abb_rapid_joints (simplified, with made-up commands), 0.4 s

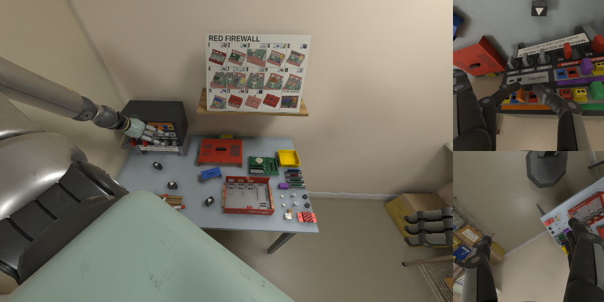R joints 152 53 -126 131 -81 37 70, 380 -272 1330, 0 0 -100, 0 100 0, 126, tips 0 -75 145, 23 74 147, 0 74 147, -23 74 147. L joints 3 120 -63 106 5 5 22, 385 661 1107, 55 8 -83, -15 99 -1, 19, tips 0 16 142, 23 -100 131, 0 -21 146, -23 -100 132. Torso joints 933. Base. Camera 112 43 1656, 54 36 -76, 56 -83 0
T_ROB_R: MoveAbsJ [152.0,52.9,-125.9,131.2,-80.8,36.7,69.8], v10, fine, tool0;
T_ROB_R: g_MoveTo 126.1;
T_ROB_R: Set_thumb [0.0,-75.3,145.1];
T_ROB_R: Set_index [23.0,73.6,146.7];
T_ROB_R: Set_middle [0.0,73.6,146.7];
T_ROB_R: Set_ring [-23.0,73.6,146.7];
T_ROB_L: MoveAbsJ [2.8,119.7,-62.9,106.4,5.4,4.5,21.6], v10, fine, tool0;
T_ROB_L: g_MoveTo 19.1;
T_ROB_L: Set_thumb [0.0,16.1,142.1];
T_ROB_L: Set_index [23.0,-100.5,131.1];
T_ROB_L: Set_middle [0.0,-20.7,146.2];
T_ROB_L: Set_ring [-23.0,-100.0,131.5];
Set_torso [933.4];
Set_base [0.0,0.0,0.0];

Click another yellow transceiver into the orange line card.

T_ROB_R: MoveAbsJ [151.6,52.3,-125.9,130.6,-80.6,36.6,69.7], v10, fine, tool0;
T_ROB_L: MoveAbsJ [1.3,116.6,-57.3,101.1,1.9,6.5,21.6], v80, fine, tool0;
T_ROB_L: g_MoveTo 27.1;
T_ROB_L: Set_thumb [0.0,23.6,145.8];
T_ROB_L: Set_index [23.0,-103.4,128.2];
T_ROB_L: Set_middle [0.0,-20.8,146.6];
T_ROB_L: Set_ring [-23.0,-103.9,127.6];
Set_base [0.2,0.1,0.0];
